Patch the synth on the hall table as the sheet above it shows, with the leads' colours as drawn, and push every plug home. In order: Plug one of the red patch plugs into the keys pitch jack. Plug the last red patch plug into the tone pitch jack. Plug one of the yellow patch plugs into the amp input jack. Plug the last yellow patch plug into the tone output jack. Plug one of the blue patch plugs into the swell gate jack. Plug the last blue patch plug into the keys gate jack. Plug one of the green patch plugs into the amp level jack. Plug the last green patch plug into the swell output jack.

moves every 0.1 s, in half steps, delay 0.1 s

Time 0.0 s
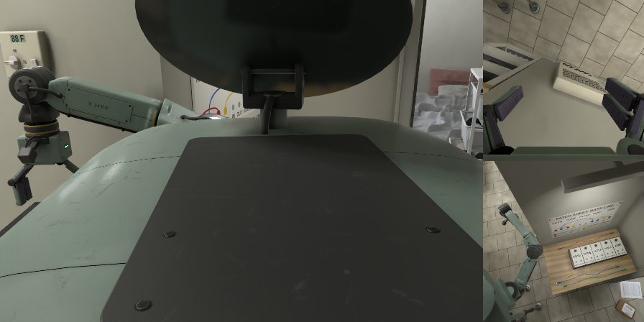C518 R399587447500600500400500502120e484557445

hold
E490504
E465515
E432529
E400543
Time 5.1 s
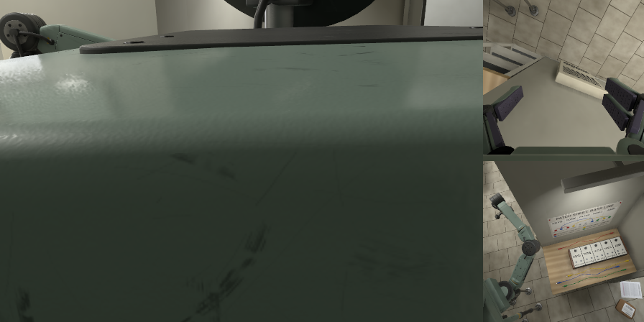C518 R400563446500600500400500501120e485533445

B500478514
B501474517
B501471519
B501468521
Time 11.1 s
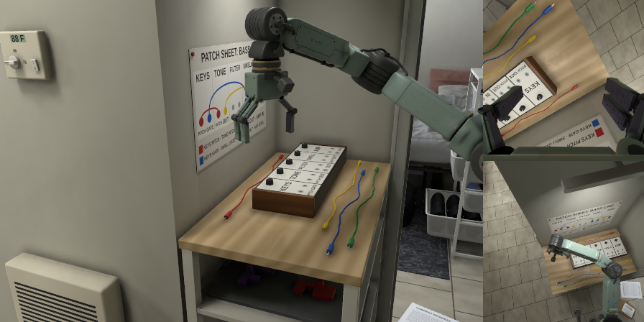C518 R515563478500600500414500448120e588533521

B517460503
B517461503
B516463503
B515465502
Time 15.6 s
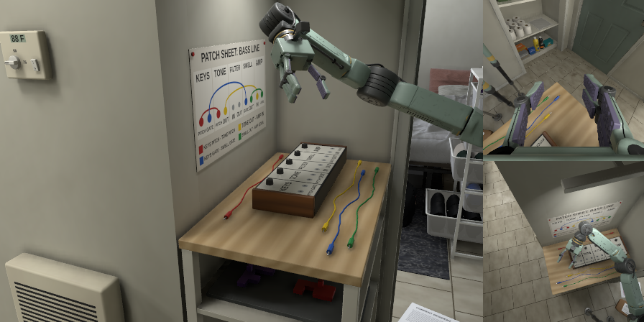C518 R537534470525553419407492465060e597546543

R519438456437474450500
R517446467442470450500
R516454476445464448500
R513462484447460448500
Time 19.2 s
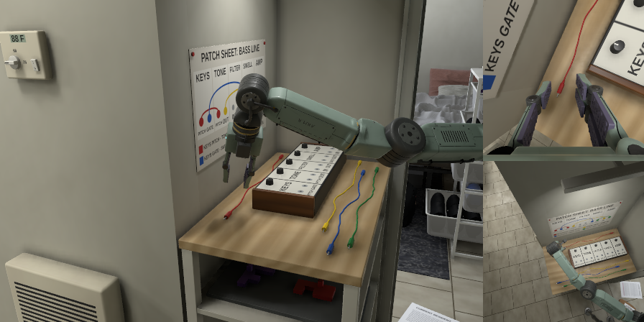C518 R494595493483594530598518498040e590569478

R487540505447536502500
R490538506463526499500
R493524505480512499500
R498510501
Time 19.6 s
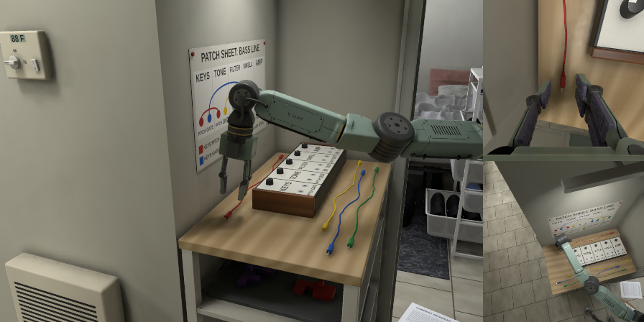C518 R492602494486599502595514471040e587568487

R500502500500500500500
hold
hold
R496516501500502500481
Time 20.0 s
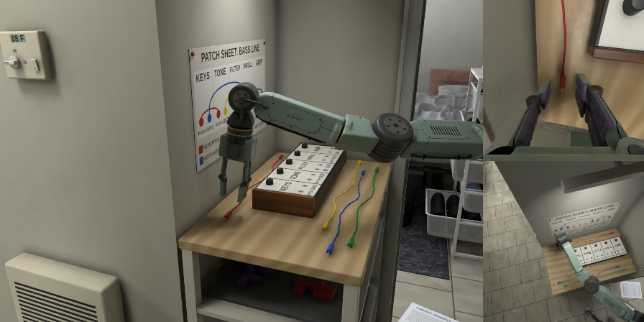C518 R492604494486599499594513469040e587569488

R494532502500506500500
R494544502501508502500
R494540500501506502500e500532494
R494536500
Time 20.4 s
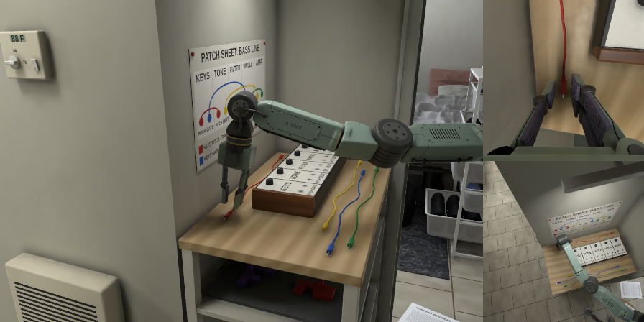C518 R491610495485599500593514465022e587572487

R494530502
R497522499
R499516498
hold
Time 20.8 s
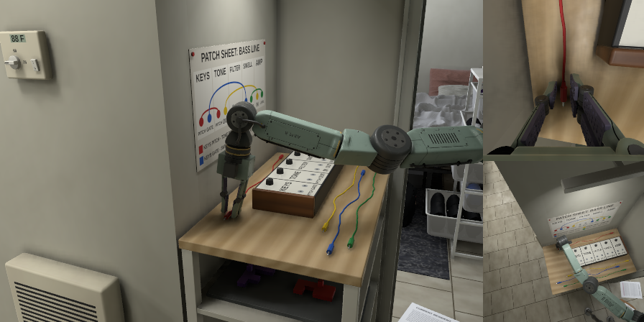C518 R490616495485599500593514465021e587576487

hold
R498506501500500500479
hold
hold
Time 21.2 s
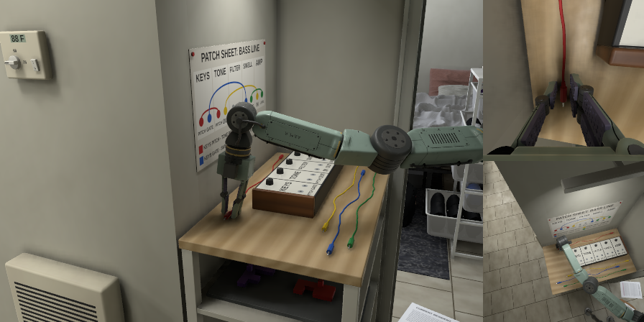C518 R490616495485599500593514465019e587576487

R498504501
hold
hold
hold
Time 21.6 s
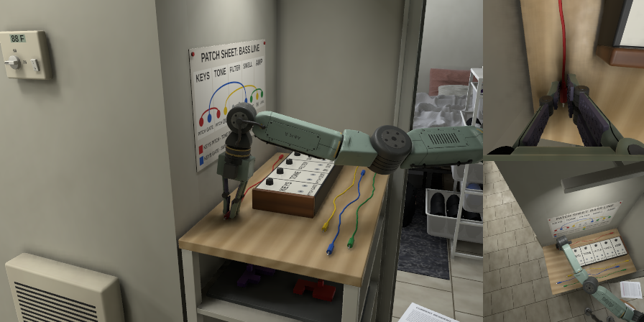C518 R490616495485599500592514465011e587576487

hold
R502486499
R504468500502498499500
R513456501514484497500
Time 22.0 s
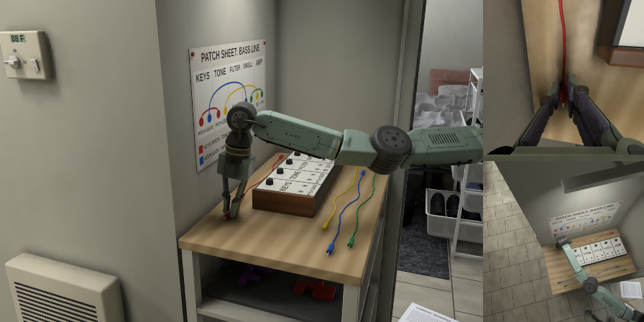C518 R490615495485599500593514465011e587576487

R520456503529468491500
R526456500541458490500
R529450502549452494500
R534444499553450498500
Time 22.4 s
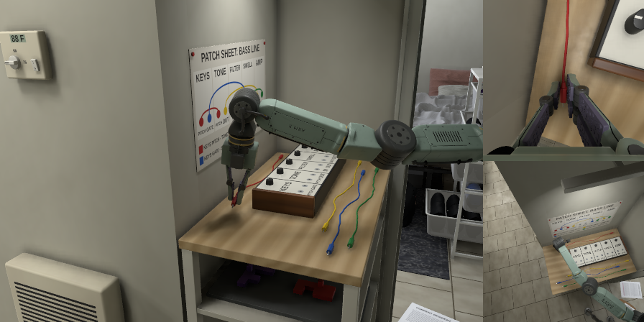C518 R495605495488597519599514491011e588572484

R536440499555452502500e534574422
R542436498555452508500e542596426
R546434497555456515500e550610437
R562428495560462521500
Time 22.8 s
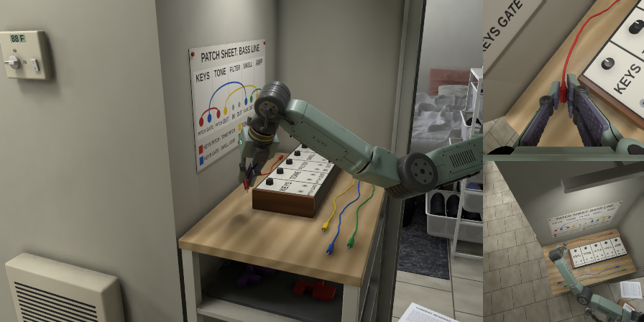C518 R502592495472584547594514531011e594587468

R578430495562472525500
R602458496566486526500
R616494499568500525500
R611538503568498525500e620672521
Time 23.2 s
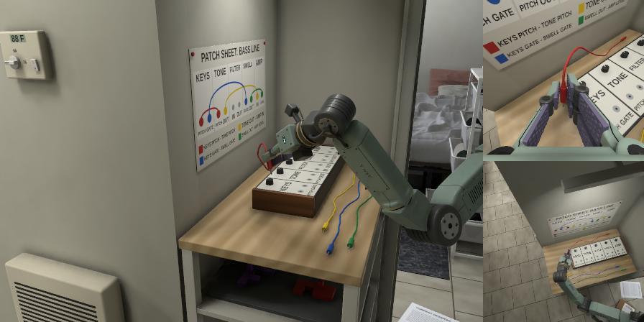C518 R520581494450551570585511552011e608613460

R596560509565492524500e644666533
R573556512553488520500e630636552
R549542511538488515500
R524522508519492510500
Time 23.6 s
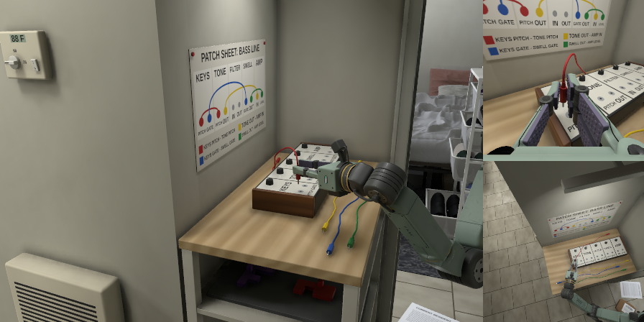C518 R538591495440511579580501561011e633646467

hold
hold
hold
R495510504501500497500
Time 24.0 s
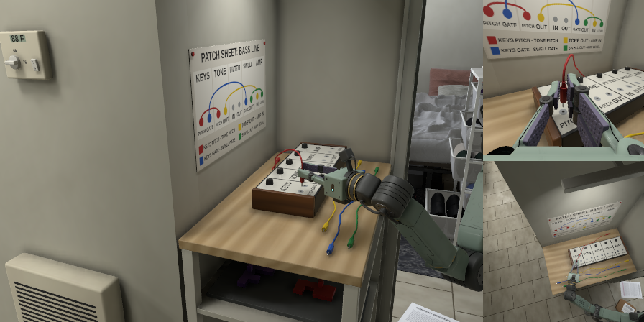C518 R540593496437505578578500563011e639652472

R494518507
R496520506
R499514503
R500510500
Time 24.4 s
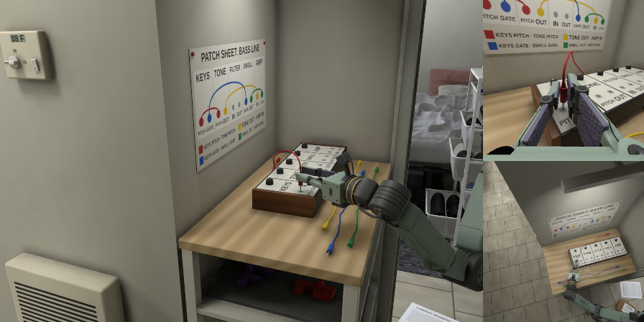C518 R539596497437505578578499563011e640653474

R500508500
R500508500
R500510500
hold
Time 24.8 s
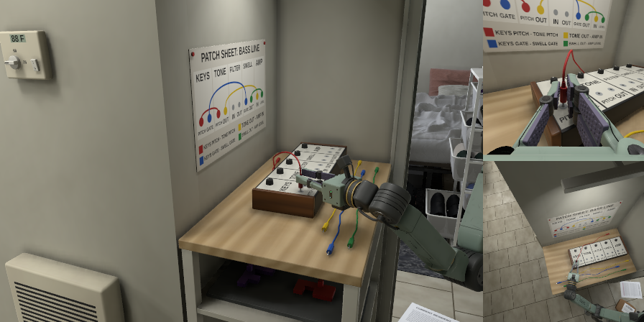C518 R539597497437505578578499563011e641653475

hold
hold
R498512501499500498500
R498518501499500496500
R496520501
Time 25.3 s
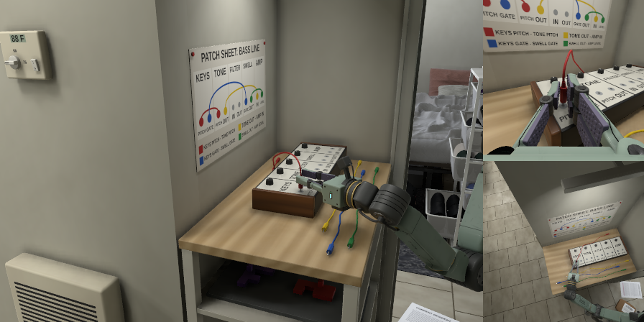C518 R539598496437505578578499563011e641654475

R496522501496500495500
R496524501
R496528501
R496524501
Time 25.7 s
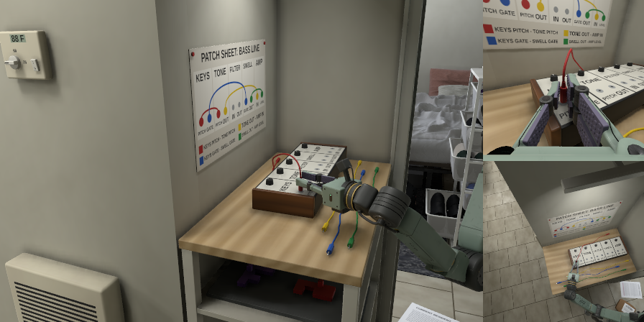C518 R539600496437505578578499563011e642654476

hold
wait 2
R496512501499500496500
R496506501499500498510
R498504501
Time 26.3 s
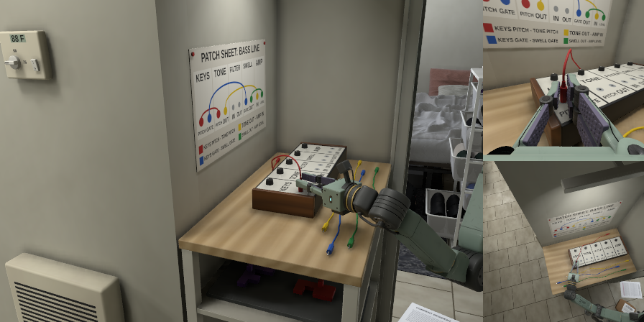C518 R539600496437504578578499563011e642655476

R498502501
hold
R501498497
R511492485
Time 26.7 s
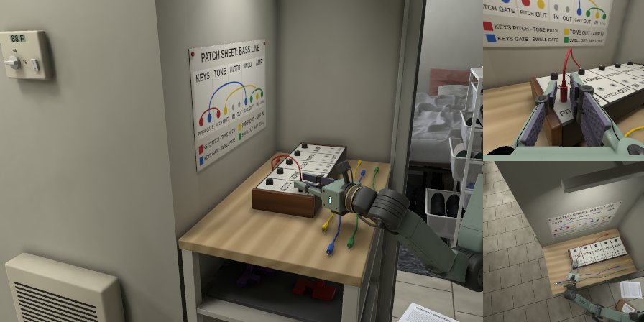C518 R539601497437505578578499563021e642655476

R524480473500498500500
R532452477493488494500
R532424494488478485500
R533396508483468479500
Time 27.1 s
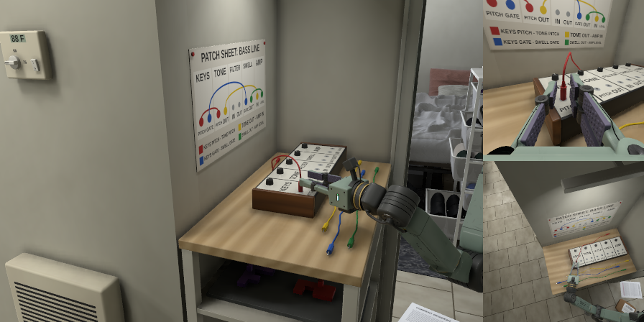C518 R543596493435507576576498565021e642654474

R535384518484464476500
R533382530486462475500
R528384545489462472520e413376420
R521394565493464472500
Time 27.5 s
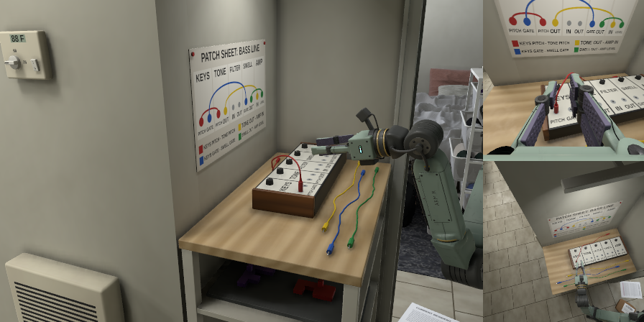C518 R550574496421527556557496582021e632641461

R512408579498468473500
R500424599501472476500e414328472
R492440615502474478500e440310468
R483468616503476481500e464320480
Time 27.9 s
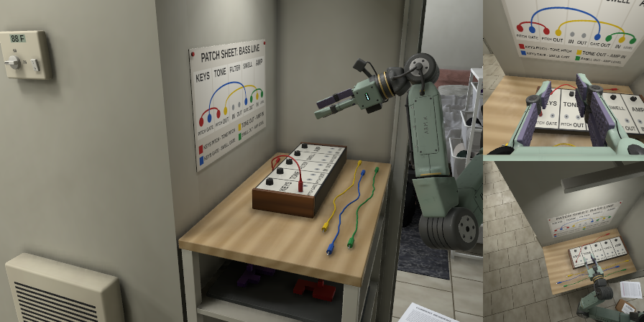C518 R552554513418544535535490593041e611607452

R477486621505478481500
R468506626505480481500e467344537
R464520626504480483500e469364553
R463532618504476483500e467384575
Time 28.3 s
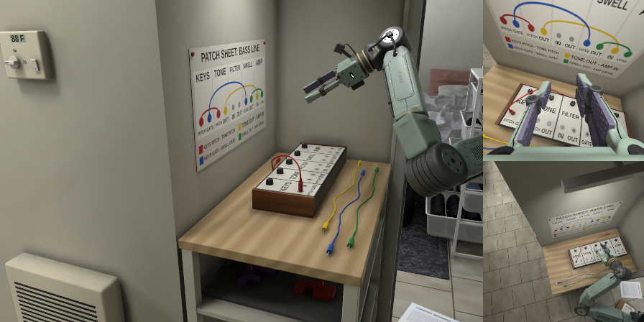C518 R549549534419554524519485597041e602573454

R463544620503476480500e454424606
R460556612502472478500e453450622
R462566610502468473500e463450629
R461574603503464471500e469466635
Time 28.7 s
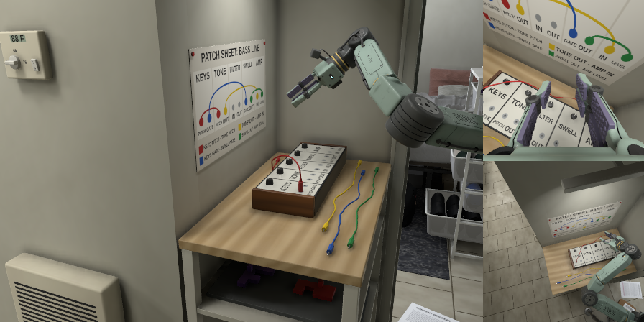C518 R540558562425566507495484599041e594554475

R464580598504456466500
R467590586506452461500e479510648
R470594576510446455500e492512643
R479592560515446456500e501516622
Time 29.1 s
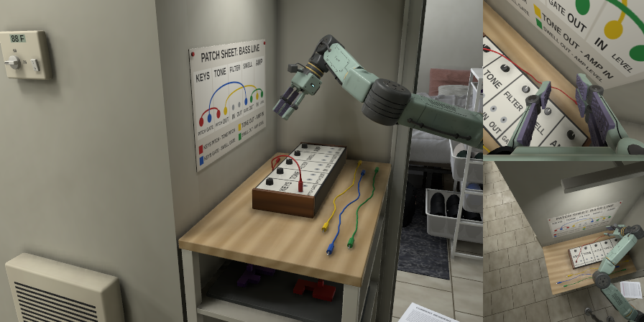C518 R533573581443581488462486592041e589550505

R484584547521446460500e505522599
R488580535528446461500
R491574527531446464500
R494572517535446469500
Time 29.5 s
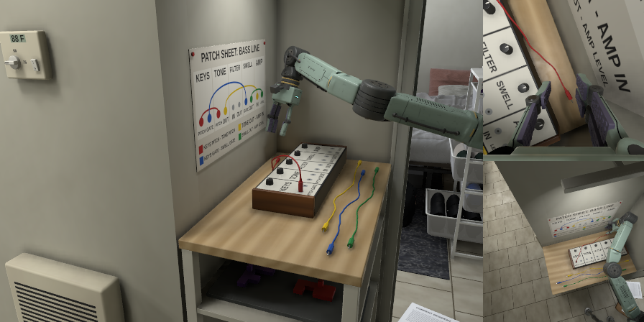C518 R529587591472594482430492571041e589553527

R496566512539446474500
R498550505536456482500
R499532503526470490500
R501516502514484497500
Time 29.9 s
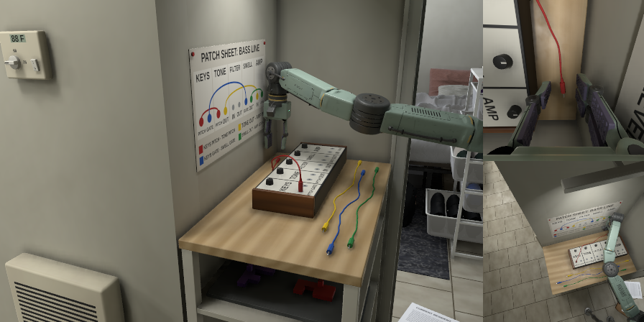C518 R528601594496600501408496538041e587563526

hold
R500500500502498499500
R500500500
hold
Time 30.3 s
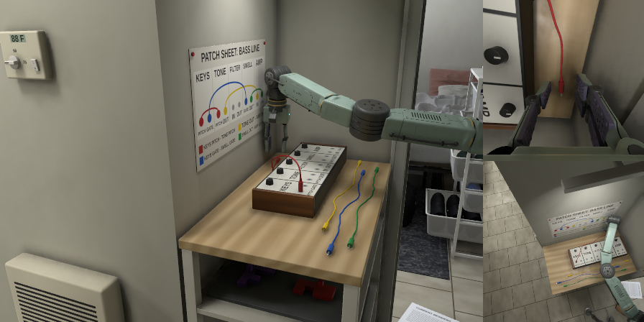C518 R528604595498600510404496527041e586566522

R501502502500502500480
R502516506
R506532510
R508540514
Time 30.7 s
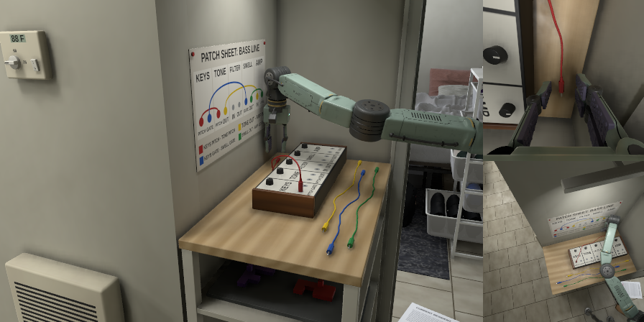C518 R528604595498599510404496528040e586566522

R508540514
R504536509
R501534504
R501524502
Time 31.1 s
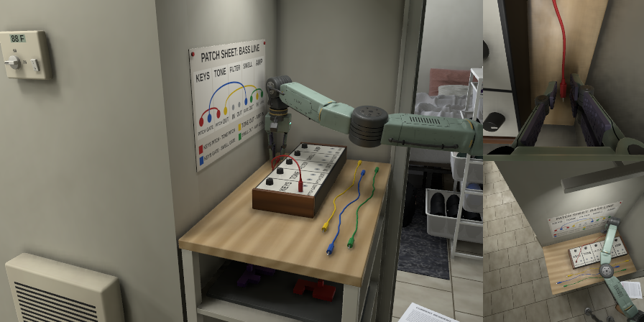C518 R530613598499600510404496528021e586571522

R500514500
R500506500
R498506501
R498506501498502501479
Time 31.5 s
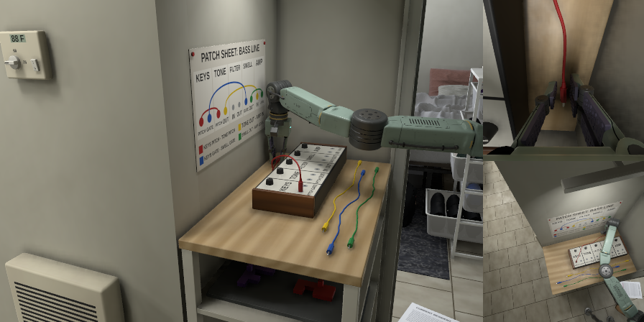C518 R530616598498599510404496528021e585572522

hold
hold
hold
hold
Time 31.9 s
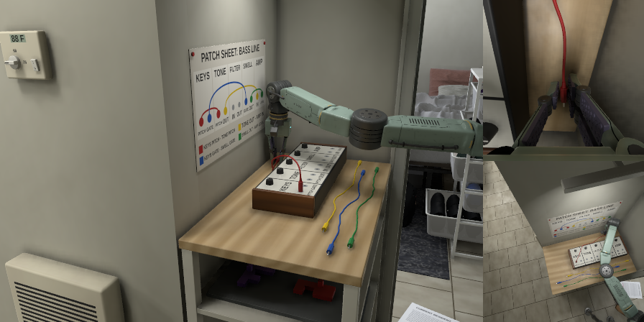C518 R530616598498600509404496529012e585572522

hold
hold
hold
hold
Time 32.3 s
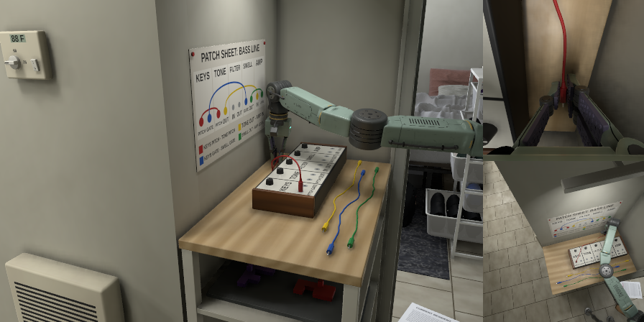C518 R530616598498600509404496529011e585572522

hold
R499488498
R500468496500502500500
R505440490493518503500
R509422484483538507500
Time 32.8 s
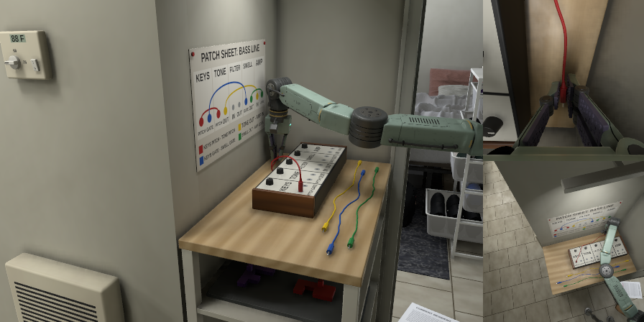C518 R530613597498600509405496530011e585571522

R513404480478554511500
R516400474480560514500
R518396469481566518500e512424471
R520398464485568521500
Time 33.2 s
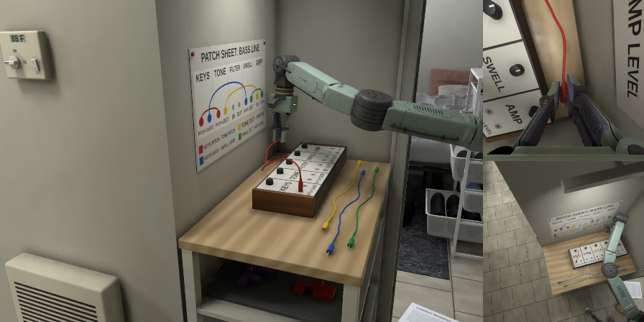C518 R532593593490599497424494565011e587559523

R521404461489566521500
R524408458493566520500
R527412455497566519500
R531416453499568520500
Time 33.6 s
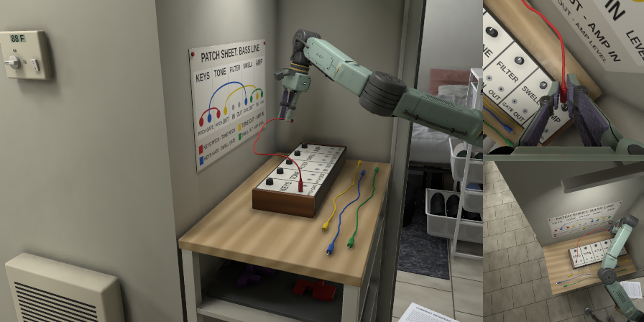C518 R537573585473596499464491593011e590546510

R531420449503568518500
R534424446505568517500
R537432440508568514500
R538438438510568513500
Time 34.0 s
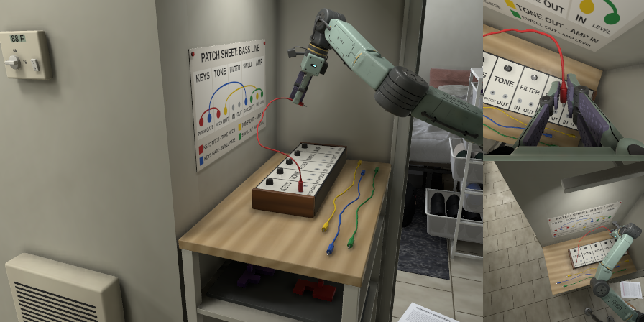C518 R544557574463591517514487598011e593541490

R540446433510566513500
R543452425512568515500e517556412
R545462418514568514500
R545474411516568513500
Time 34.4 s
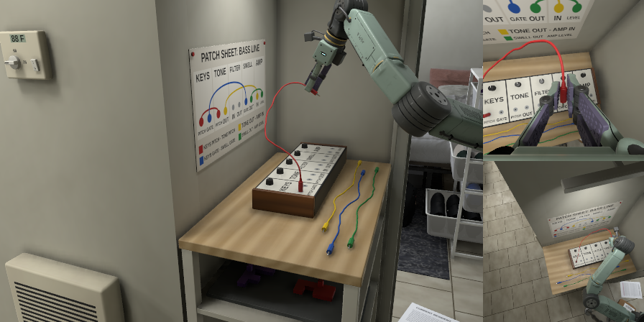C518 R552547561466586538554485583011e598548470

R545492401521566515500
R540512394526560518500
R528542392532548522500
R516568404537532522500
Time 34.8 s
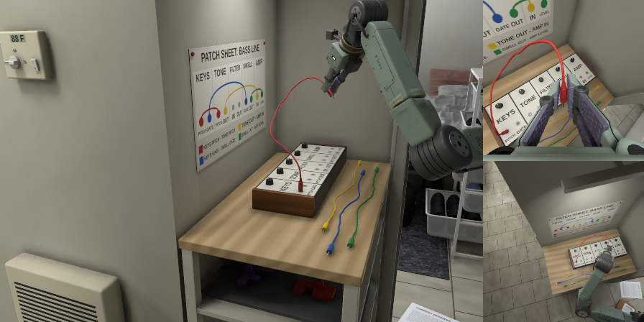C518 R562544541478575562587486547011e603568454

R497592417539512523500
R482606434541496522500
R468612452541484522500
R461608466537476524500
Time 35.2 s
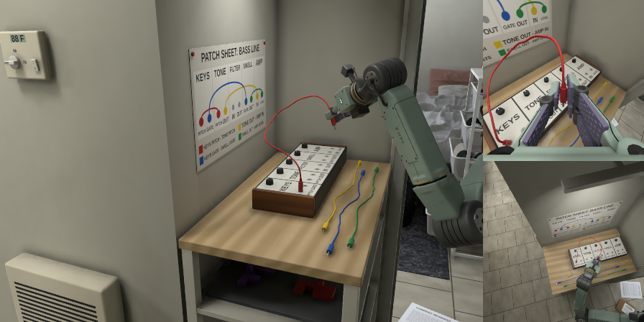C518 R561564523473547584593492535011e617606446

R457602478533470524500e584670581
R456594487530468522500
R458586493526468522500e583620596
R464572495521472520500
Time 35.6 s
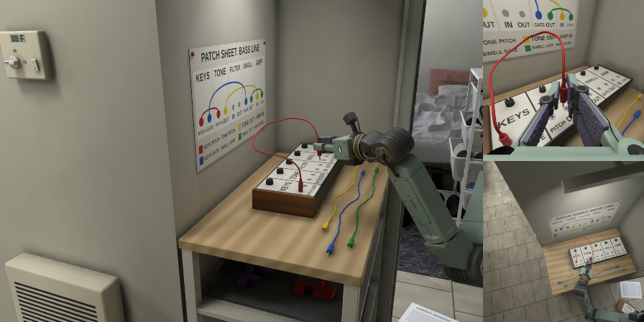C518 R552584518449520584585497552011e635642460

R473552498514478514500
R485526500507488506500
R496508500503496501500
hold
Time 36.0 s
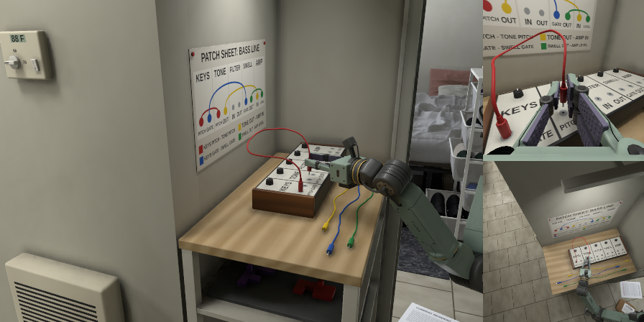C518 R548593518437508578578499563011e646656475

hold
hold
hold
R500506500
R502514499
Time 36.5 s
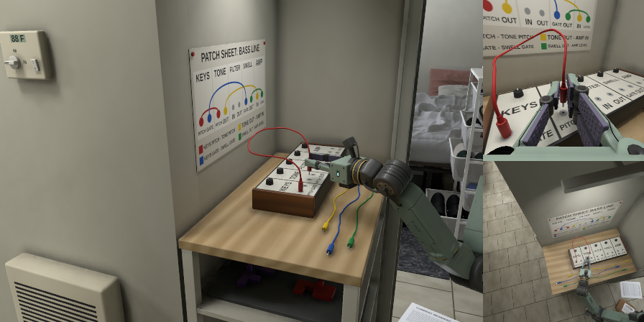C518 R548593518438508578578499563011e646656475

R502516499
R500512500
R500510500
R500508500
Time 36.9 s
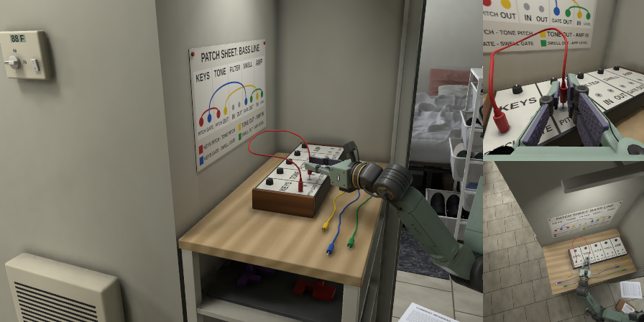C518 R548596518438508578578499563011e648657477

R500508500
R500510500
R500512500499500498500
R498516501
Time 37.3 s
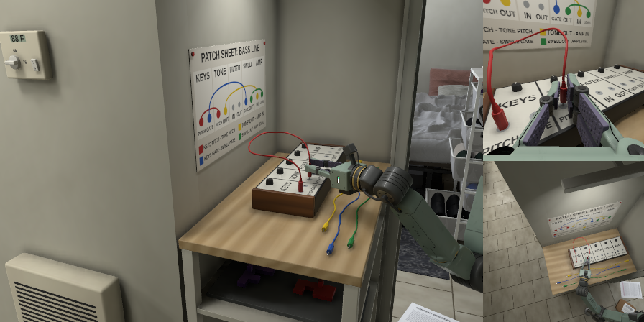C518 R548598518437507578578499563011e649658478

R496520501497500497500
R496520501497500497500
R496522501496500495500
R496526501
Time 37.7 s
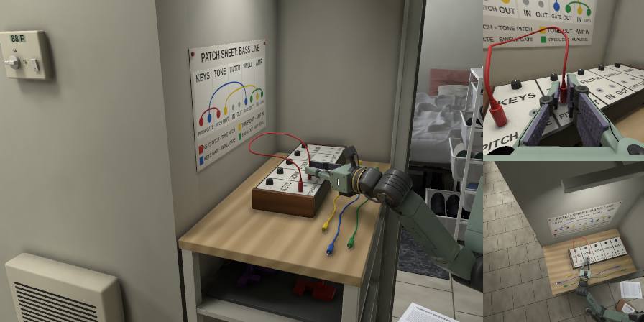C518 R548599518437508578578499563011e650658479

R496520501
hold
hold
R496510501499502496500
R498502501499500498510
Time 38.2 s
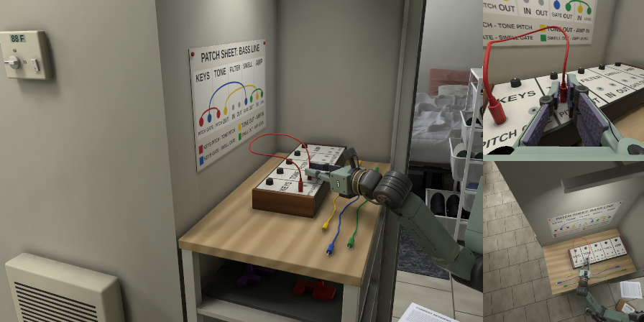C518 R548600518437508578578499563011e650659480

R498502501500500500500
R498500501
hold
R501498497
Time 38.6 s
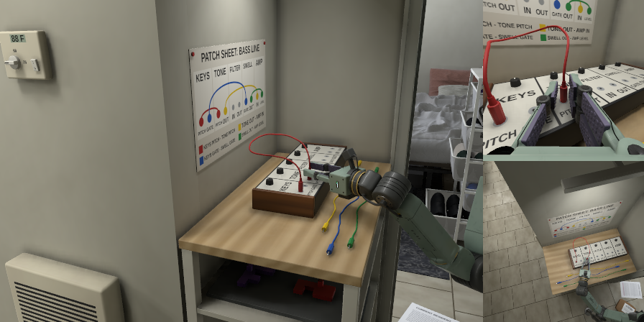C518 R548601518438507578578499563021e650659480

R511494485
R522486474497500497500
R524480480483506485500
R520480496471510471500
